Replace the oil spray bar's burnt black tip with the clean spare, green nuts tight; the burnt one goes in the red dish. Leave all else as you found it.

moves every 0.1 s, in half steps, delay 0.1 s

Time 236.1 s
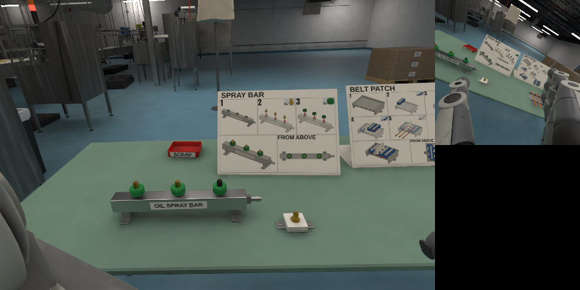C525 R563528282502518598592461505152t500408676i530590678m500590678r470590678e505440244

hold
B495500495
B483500482
B471501470
B469501468
B479500479
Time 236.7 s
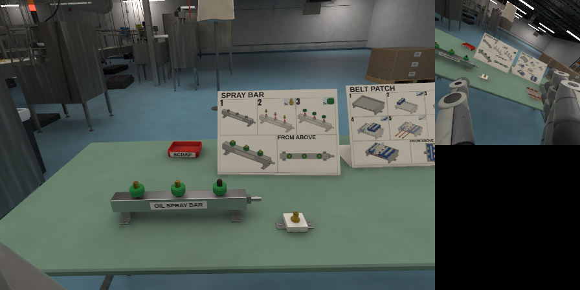C525 R560528267508518598592461500152t500408676i530590678m500590678r470590678e502440235

hold
hold
hold
hold
R487504518494502506500t500503500i500497500m500497500r500497500
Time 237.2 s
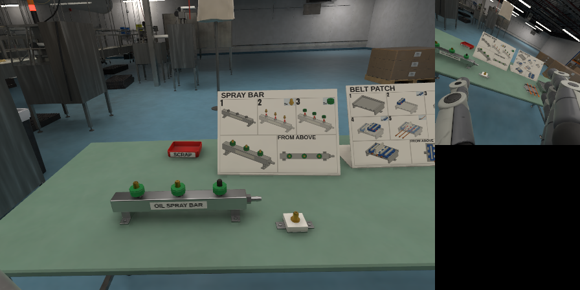C525 R559528261511518598592461497152t500408676i530590678m500590678r470590678e499440228

R477512546489506513500t500511500i500489500m500489500r500489500
R468518567483508518500t500511500i500488500m500488500r500488500
R460520574477510521500t500510499i500489499m500489499r500489499
R457522580476512522500t500508499i500490499m500490499r500490499
R455522585477514524500t500507500i500489500m500489500r500489500
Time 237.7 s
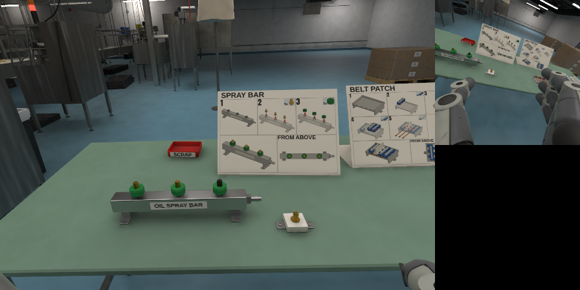C525 R551533277513534593597475495132t500420676i530576678m500576678r470576678e491433240

R453524586475514525500t500506500i500488500m500488500r500488500
R454524584474514523500t500507500i500488500m500488500r500488500
R454522584476516522500t500508500i500488500m500488500r500488500
R454522584476518522500t500508499i500488500m500488500r500488500
R454524584476518522500t500509499i500488500m500488500r500488500
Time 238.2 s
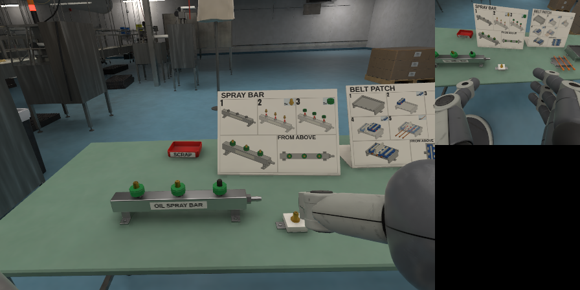C525 R539540301515557581599496484105t500430676i530558678m500558678r470558678e470424253

R457522584476518522500t500510500i500488500m500488500r500488500
R461522584476518522500t500511500i500488500m500488500r500488500
R460522583476520519500t500511500i500488500m500488500r500488500
R460520574481520515500t500511500i500490500m500490500r500490500
R461518564482518514500t500510500i500495500m500495500r500495500
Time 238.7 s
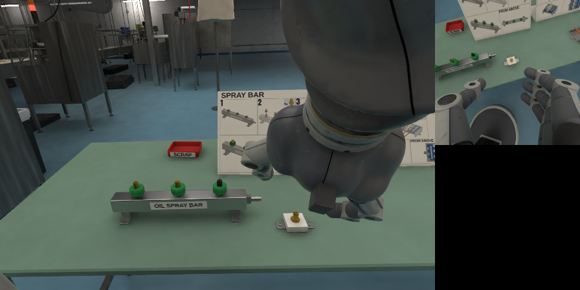C525 R527547324514576563593511466073t500444676i530540678m500540678r470540678e454423257

R468518558484516513500t500512500i500497500m500497500r500497500
R475516554485514510500t500512500i500498500m500498500r500498500
R476514549487514509500t500507500i500499500m500499500r500499500
R474512545488514511500t500505499i500496499m500496499r500496499
R476512545490512510500t500504500i500499500m500499500r500499500
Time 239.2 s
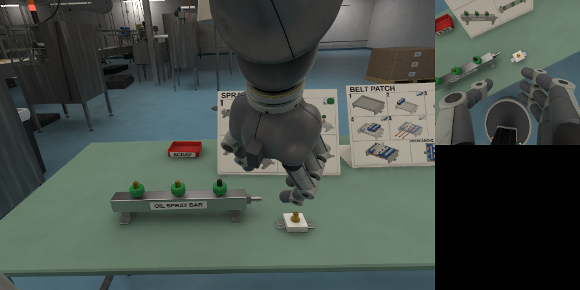C525 R519553339513586549586515451055t500458676i530536678m500536678r470536678e455423260

R480512543489512508500t500508499i500496500m500496500r500496500
R479512541489512508500t500501500i500501500m500501500r500501500
R479510541490512507500t500501500
R478512544489514508500i500502500m500502500r500502500
R477514546487516509500
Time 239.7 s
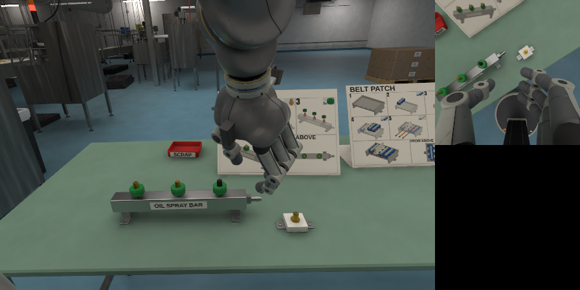C525 R513556350511592538578516440050t500462676i530535678m500535678r470535678e462424266

R476516549486516508500
R474516553486516508500
R465520566483520511500
R460526578479524511500
R462530582476526511500
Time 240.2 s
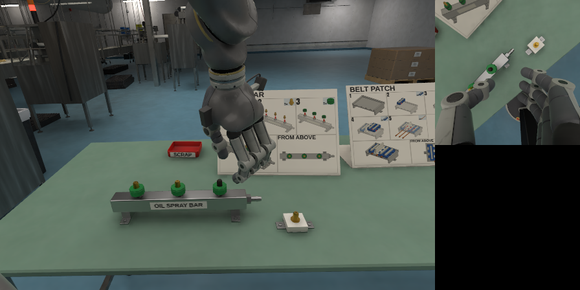C525 R505561366507597522565512425050t500462676i530535678m500535678r470535678e471428280

R464534573478524510500
R474542553482520509500
R483548532486518508500
R491544516488514504500
R498534508492510502500
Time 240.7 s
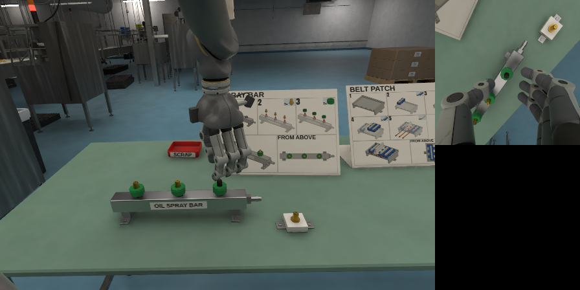C525 R497573381501600502548502412050t500462676i530535678m500535678r470535678e477440304

R499518503
hold
hold
hold
R500512500500512500500
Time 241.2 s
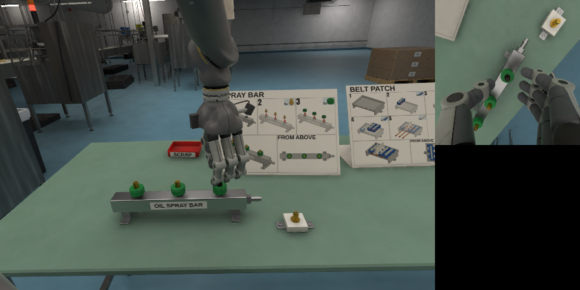C525 R497576382500600500545500411050t500462676i530535678m500535678r470535678e478443309

R500522500500524500500t500506499i500497500m500497500r500497500
R500526500500528500500t500503500
R499526498500530500500t500506499
R499526498500530500500t500514497i500493499m500493499r500493499
R497526499500528500500t500503500i500498500m500498500r500498500
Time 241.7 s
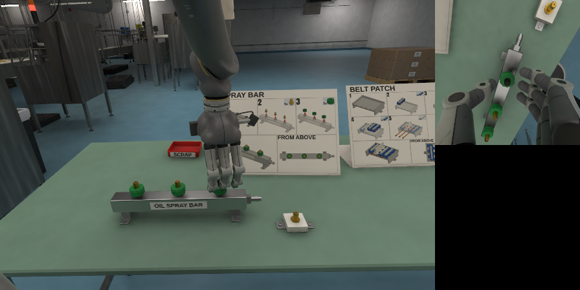C525 R497582382500600500522500403043t500466675i530532678m500532678r470532678e477445312

R500524500500526500500t500497501i500501500m500501500r500501500
R499522498500530500500
R501514497502554499500e490504510
R500506500502576499500e481500508
R500500500500570500500
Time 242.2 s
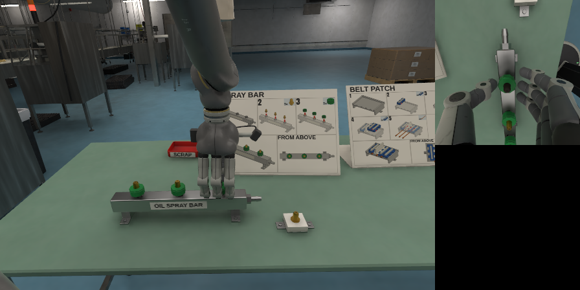C525 R497588381500600500482500402042t500466675i530532678m500532678r470532678e475448316

R500500500500554500500e457502516
R500502500500546500500e430506526
R497502499500546500500t500504500i500497500m500497500r500497500e417514531
R500500500499548498500t500511500i500489500m500489500r500489500e411520532
R502500499499548498500t500511500e407530534
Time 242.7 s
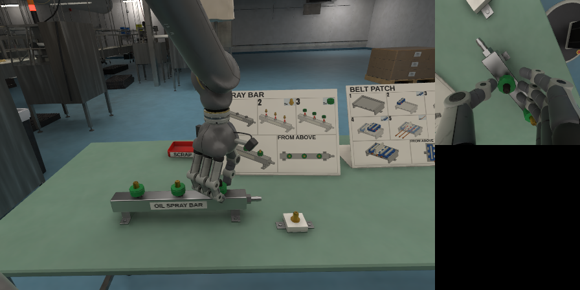C525 R497588381500600500434500425040t500467676i530531678m500531678r470531678e461449321

R500502500500548500500t500501500i500498500m500498500r500498500e402540537
R500502500500540500500t500505498m500500499e415542532
R500502500499520498500t500514494i500499498m500495497r500499498
Rt500521491i500493497m500490496r500493497
R501500497500500500500t500520492m500490497
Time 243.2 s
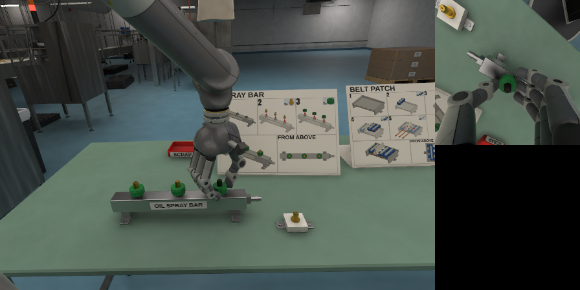C525 R497588382500600500413500450032t500473675i530524677m500528677r470524677e440458329

Rt500520493i500493499m500486497r500493499
R498498496500484500500m500485496
R498500496500440500500i500496500m500484496r500496500
R498500496500406500500t500519493m500482495
R499498498500394500500i500497499r500497499
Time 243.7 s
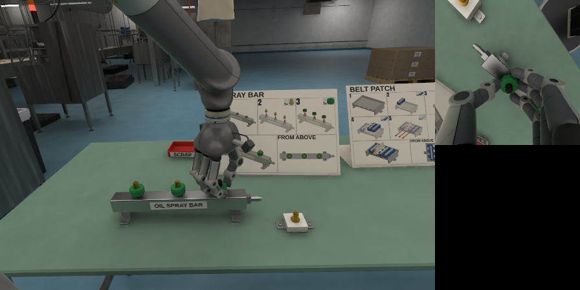C525 R497588382500600500432500427030t500475674i530516675m500529678r470516675e442457329

R499498498500390500500t500519493
R498498496500390500500m500481495
R498500496500392500500t500517494i500500501r500500501
R500500496500392500500t500515495i500502501m500483496r500502501
R501498493502392499500t500513496m500486497
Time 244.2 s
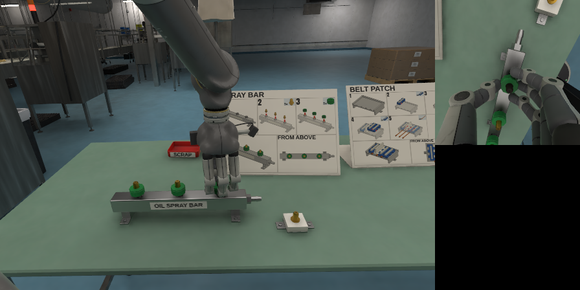C525 R496588382500600499528499404030t500476675i530514675m500529678r470514675e453452325

R502498495503394501500t500511497i500503501r500503501
R502500495501392502500t500511497m500485497
R503500496500392500500t500510497i500503501m500486497r500503501
R503500496500392500500t500510497
R504500498500392500500t500509497m500488497
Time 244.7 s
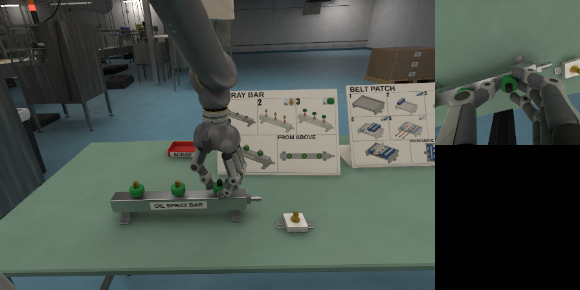C525 R496588382500600500597500474031t500475675i530517676m500529678r470517676e464448320

R504500498501392502500
R504500498501392502500t500508497i500501500r500501500
R502500499500394500500
R503500501500394500500
R503500501500396500500t500510497m500487497
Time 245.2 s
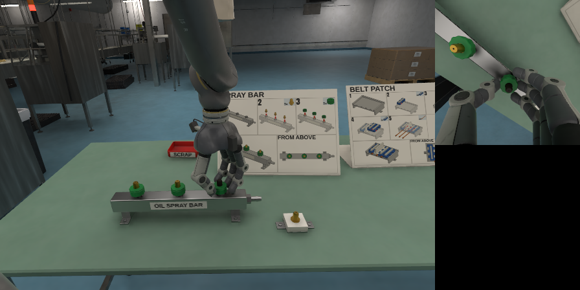C525 R496588381501600500571500570031t500474675i530519676m500529678r470519676e474447316

R503500501500396500500t500511497i500499500m500486497r500499500
R500500500498394501500
R500500500498394501500e544508485
R501502502499396503500m500486496
R501500502499396503500
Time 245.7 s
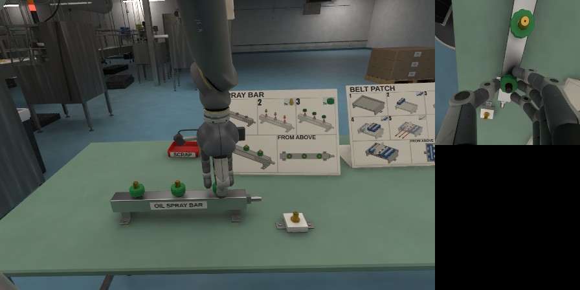C525 R497588381500600500477500597031t500475676i530518676m500529679r470518676e484448312

R500500500500394500500t500509497m500488497
R498502501500394500500i500501500m500489497r500501500
R498500501500394500500t500508497
R498500501500396500500t500508498m500488497
R497502499500396500500
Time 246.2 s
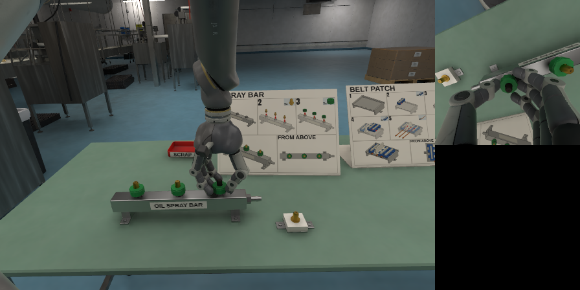C525 R497588381500600500405500531031t500474676i530519676m500529679r470519676e494451309

R497502499500396500500t500509497
R499500498497396499500
R499502498497394499500
R499502498500396500500t500506498m500493498
R499500498500398500500t500501500m500499500
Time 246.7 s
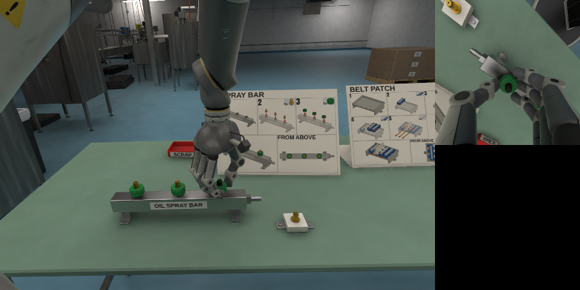C525 R497587382500600500424500435031t500474676i530519676m500528679r470519676e502455306

R499502498500412500500t500499500i500501500m500501500r500501500e533520489
R499502498500452500500t500497500i500503500m500503500r500503500
R499500498500486500500t500496500i500505500m500504500r500505500
Rt500494500i500509501m500506500r500509501
R500500500t500494499i500509501m500503499r500509501
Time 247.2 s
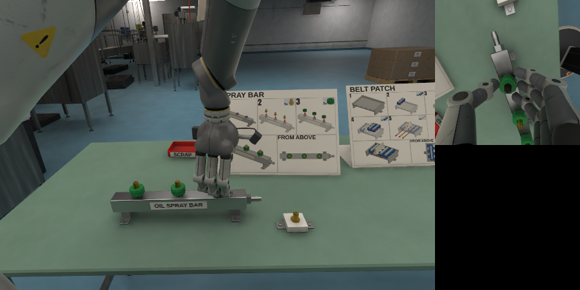C525 R497588382500600500466500406038t500470676i530522676m500532679r470522676e508458304

Ri500508501m500500499r500508501
R500500500500502500500t500498500i500505501r500505501
R499500498500532500500i500503501m500499500r500503501
R499500498500574500500
R499500498500596500500i500501500r500501500
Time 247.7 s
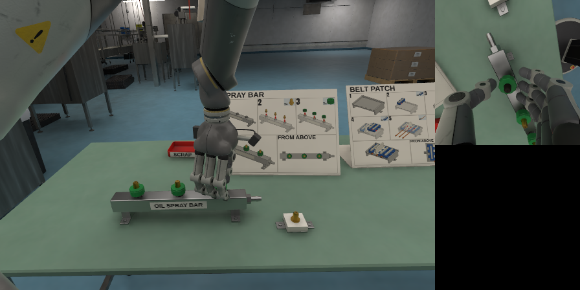C525 R497588381500600500449500414045t500465676i530531678m500533678r470531678e507458304

R500500500500600500500i500501500r500501500
R502498499500600500500
R500498500500602500500
R500500500500606500500
R500500500500606500500
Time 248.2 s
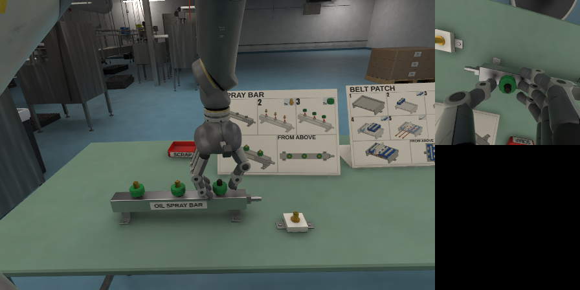C525 R497588381500600500400500495044t500465676i530532678m500533678r470532678e500453307

R500500500500604500500e475490509
R499500498500604500500
R500500500500606500500
R500498500500604500500
R500498500500604500500
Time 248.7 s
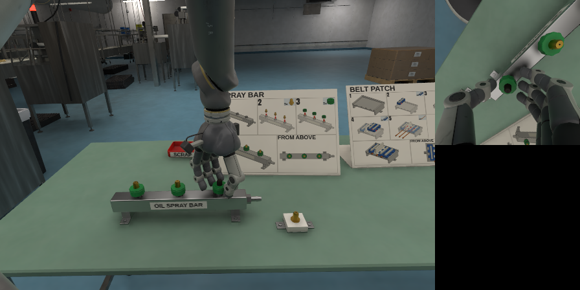C525 R497588381500600500444500583044t500465676i530532678m500533678r470532678e492450310

R500500500500606500500
R500500500500606500500
R500500500500604500500
R499500498500604500500
R500500500500604500500
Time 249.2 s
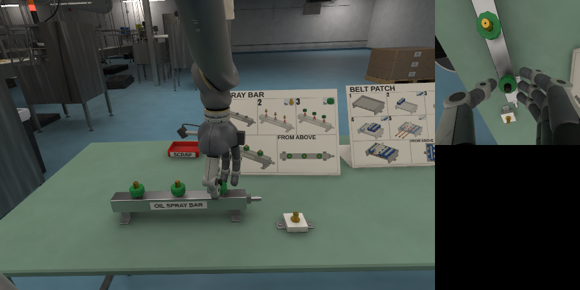C525 R497588381500600500542500591044t500465676i530532678m500533678r470532678e482448313

R500500500500604500500
R500500500500604500500
R499500498499604498500
R500500500499604498500
R500500500500604500500e472500511
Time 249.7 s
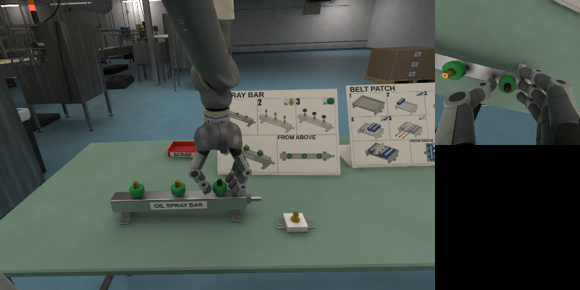C525 R497588381500600500599500511044t500465676i530532678m500533678r470532678e472448317

R500500500500606500500
R502500499500606500500
R500500500500604500500
R499500498499604498500
R500500500499604498500
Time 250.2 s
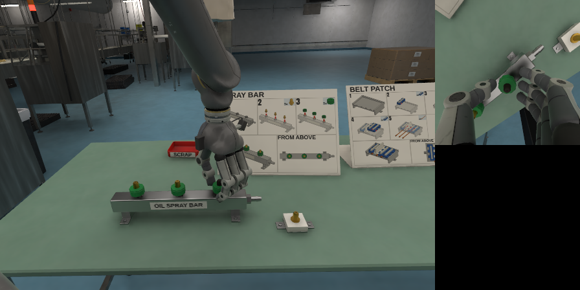C525 R497588381500600500561500421044t500465676i530532678m500533678r470532678e463449321

R498500501500604500500
R500500500500604500500
R502500499499606498500
R500500500499604498500e461514512
R498500501500594500500t500505500i500492500m500492500r500492500
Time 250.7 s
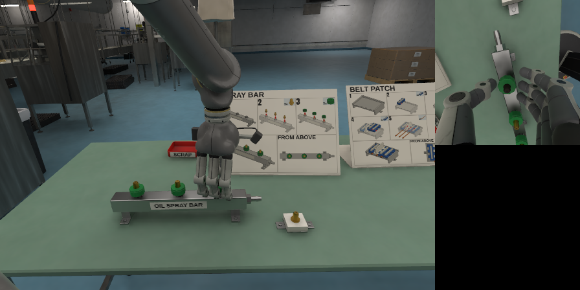C525 R497588381500600500463500407044t500465676i530532678m500533678r470532678e451452325

R502500499500574500500i500490500m500490500r500490500
R502500499499560498500t500505500i500495500m500495500r500495500
R499502498499556498500t500505500i500496500m500501500r500496500e458522515
R498500501500536500500t500505500m500501500r500498500e464520513
R500500500t500504499m500496499
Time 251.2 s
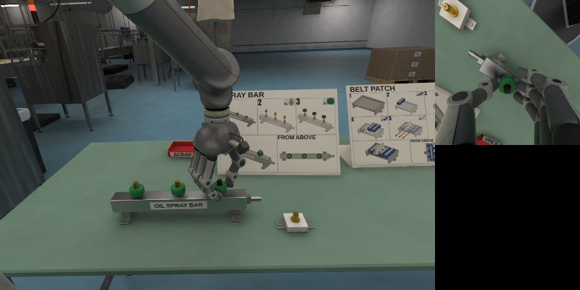C525 R497588381500600500414500449034t500470676i530524678m500528678r470524678e441456328

Rt500509497i500496499m500493499r500496499
Rt500513495i500494498m500491498r500494498
R499500498500494500500
R500500500500458500500t500513496i500495499m500490498r500495499
R500500500500416500500
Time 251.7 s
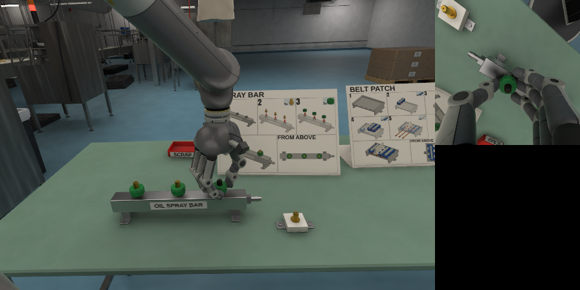C525 R497588382500600500417500445031t500473675i530518676m500527678r470518676e440457329

R500498500500398500500
R497498499500394500500m500488497
R497498499500392500500
R499500498500392500500t500511497
R499500498503392501500t500510497i500501500m500489497r500501500
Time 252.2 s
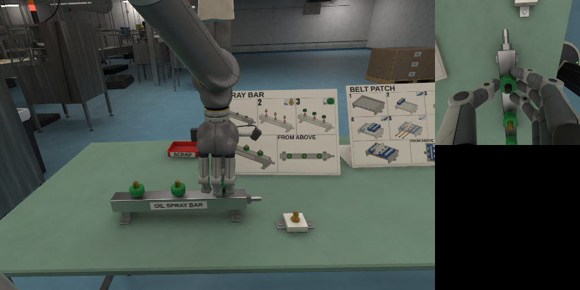C525 R497588382500600499499499400031t500473675i530516676m500528679r470516676e450453326

R498498496501394502500t500509497
R498498496500394500500
R498500496500394500500
R498500496501394502500
R500500496501394502500
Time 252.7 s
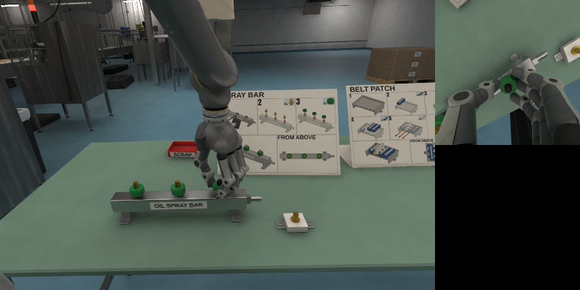C525 R496588382501600500585499448031t500473675i530517676m500528679r470517676e461449321

R500498496501394502500
R500498496500394500500
R501500497500394500500
R501500497500394500500
R503498496499394503500
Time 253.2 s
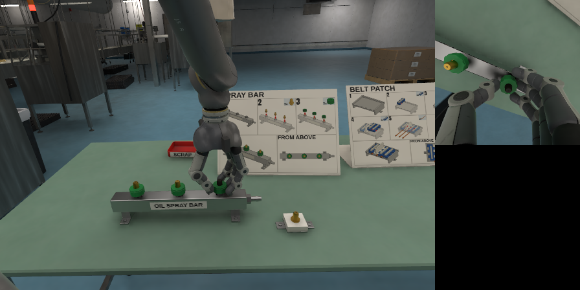C525 R496588381501600500589499546031t500473675i530517676m500528679r470517676e471447317

R503498496499396503500
R504500498500396500500
R502500499500394500500e543504486
R502500499498394501500
R502500499498394501500
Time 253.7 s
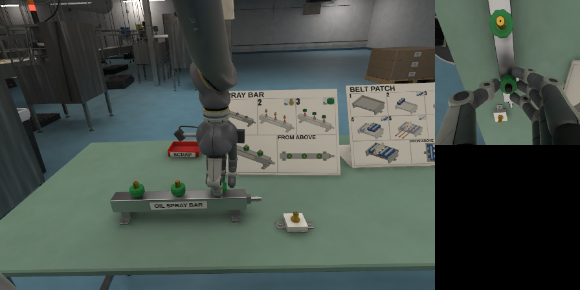C525 R497587381500600500506500600031t500474675i530517676m500528679r470517676e481448313

R502500499500394500500
R502500499500396500500i500499500m500487497
R503500501498396501500
R501500502498394501500
R500500500500394500500
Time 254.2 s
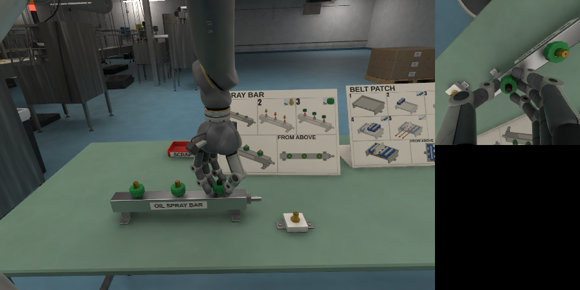C525 R497587381500600500418500557031t500474675i530516676m500528679r470517676e491450310

R500500500500396500500
R500500500500396500500
R498500501500394500500
R498500501500394500500
R500500500500394500500t500507498i500501500m500490497
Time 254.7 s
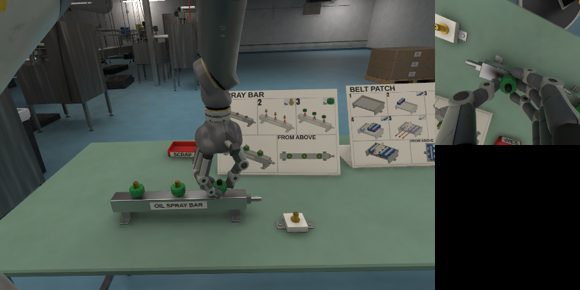C525 R497587382500600500409500459031t500474675i530516676m500528679r470517676e500453307

R500500500500396500500t500503499i500501500m500496499
R497500499500402500500t500499500m500501500r500501500e530518488
R499500498502436499500t500498500i500502500m500502500r500502500e527516490
R500500500502476499500t500497500i500503500m500504500r500504500
R498500501500496500500t500496500i500505500m500505500r500505500
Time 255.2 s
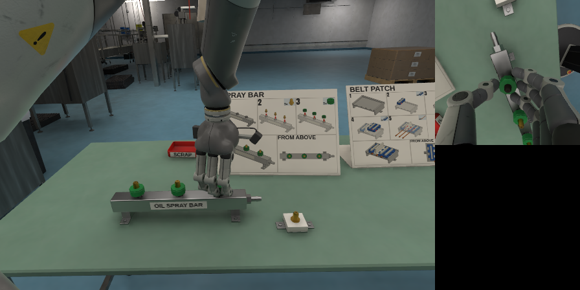C525 R497587382500600500465500406035t500471676i530517676m500529679r470518676e508458304

Rt500493500i500512501r500512501
Rt500495500i500512501m500502499r500511501
Rt500497500i500510501m500500499r500509501
R500498500500502500500i500505501r500505501
R499500498500532500500
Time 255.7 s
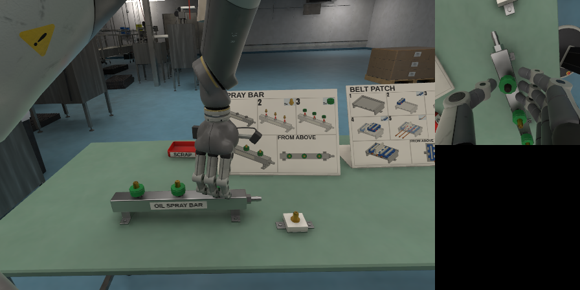C525 R497587382500600500466500406045t500465676i530531677m500533678r470530677e508458304

R499500498500572500500
R499498498500594500500i500501500
R499498498500600500500
R502500499500602500500
R502500499500604500500
